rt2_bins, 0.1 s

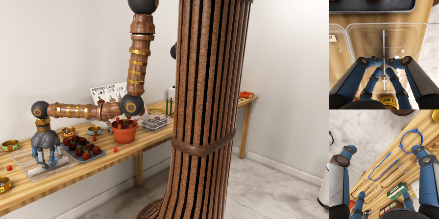R 280 -777 257, 1 0 -100, 100 -7 1, 195, tips 0 -110 179, 109 0 179, 0 109 179, -109 0 179. L 392 589 34, 0 1 -100, -73 -69 0, 22, tips 0 21 178, 21 0 179, 0 -21 179, -21 0 179. Base. Camera -740 989 702, 64 -70 -33, -73 -68 3

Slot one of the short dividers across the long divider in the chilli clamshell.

0 128 128 128 128 128 128 0 128 128 128 128 128 128 128 128 128 128 128 128 129 127 139 128 128 128 222 128 130 129 130 128 129 128 126 128 126 128 129 128 128 128
